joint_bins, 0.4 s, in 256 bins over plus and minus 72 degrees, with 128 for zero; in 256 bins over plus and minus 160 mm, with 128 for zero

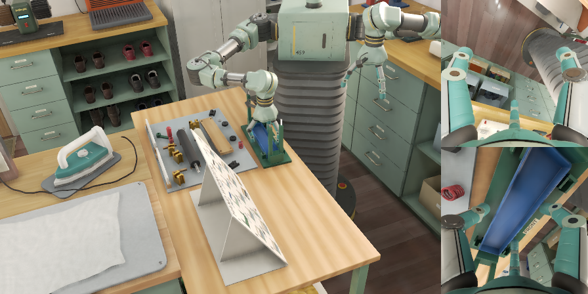R joints 78 37 -85 116 -137 113 104, 436 -144 933, 1 0 -100, -46 89 0, 94, tips 0 -55 146, 48 28 147, -47 28 147. L joints 109 47 -81 117 -115 130 -62, 400 211 1154, 0 0 -100, 0 -100 0, 142, tips 0 82 147, 71 -41 147, -71 -41 147. Torso joints 400. Base. Camera 1751 65 1875, -77 -23 -59, -23 97 -9

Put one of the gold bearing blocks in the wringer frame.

128 126 128 129 127 129 131 167 128 128 128 128 128 128 128 128 128 128 128 128 128 128 128 128 255 128 128 128 128 128 128 128 128 128 128 128 128 128
